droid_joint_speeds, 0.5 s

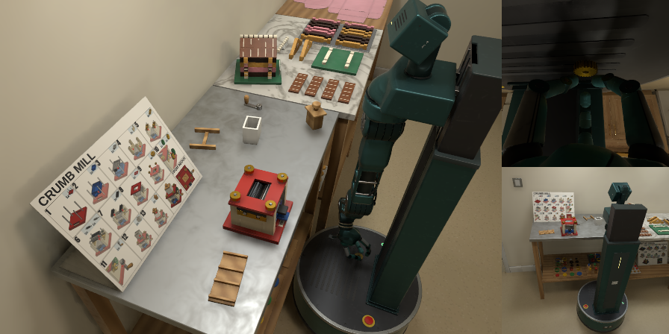R joints 75 -7 53 -3 -83 63, 3 -80 282, -64 5 -77, -44 -84 32, 25, tips 0 -22 152, 18 10 151, -18 10 151. Torso joints 398. Base. Camera 89 965 1700, 28 -67 -69, -92 -39 0

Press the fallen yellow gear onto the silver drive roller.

[0.00, 0.00, 0.00, 0.00, 0.00, 0.00, 0.69, 0.000, -0.014, -0.001, 0.012, 0.006, -0.001, -0.012, 0.006, -0.001, 0.000, 0.000, 0.000, 0.000]
